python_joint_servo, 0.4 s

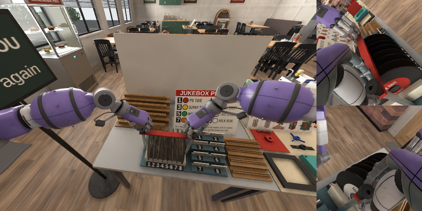R joints 105 47 -102 95 123 -63 -78, 427 -124 217, 0 -1 -100, -40 92 -1, 26, tips 15 26 124, 21 67 126, 4 66 125, -13 61 122. L joints 83 58 -76 112 95 -51 -48, 429 115 218, 16 -4 -99, 1 100 -4, 25, tips 15 -24 124, 20 -66 126, 4 -64 124, -12 -61 121. Torso joints 481. Base. Head 6 42. Camera 143 9 638, 73 8 -67, 11 -99 0
right.servo_j([1.839, 0.823, -1.785, 1.659, 2.146, -1.105, -1.369])
right.gripper.move(0.026)
right.move_thumb(0.015, 0.026, 0.124)
right.move_index(0.021, 0.067, 0.126)
right.move_middle(0.004, 0.066, 0.125)
right.move_ring(-0.013, 0.061, 0.122)
left.servo_j([1.444, 1.008, -1.331, 1.960, 1.653, -0.895, -0.838])
left.gripper.move(0.025)
left.move_thumb(0.015, -0.024, 0.124)
left.move_index(0.020, -0.066, 0.126)
left.move_middle(0.004, -0.064, 0.124)
left.move_ring(-0.012, -0.061, 0.121)
torso.move(0.481)
base.move(0.000, 0.000, 0.000)
head.move(0.107, 0.739)

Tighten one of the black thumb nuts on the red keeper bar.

right.servo_j([1.993, 0.991, -1.998, 1.976, 1.751, -0.618, -0.460])
right.gripper.move(0.011)
right.move_thumb(0.017, 0.037, 0.122)
right.move_index(0.020, 0.059, 0.124)
right.move_middle(0.004, 0.064, 0.125)
right.move_ring(-0.013, 0.062, 0.122)
left.servo_j([1.494, 0.808, -1.303, 1.639, 1.979, -1.352, -1.595])
left.gripper.move(0.010)
left.move_thumb(0.018, -0.037, 0.121)
left.move_index(0.020, -0.057, 0.122)
left.move_middle(0.004, -0.061, 0.123)
torso.move(0.480)
head.move(0.106, 0.738)
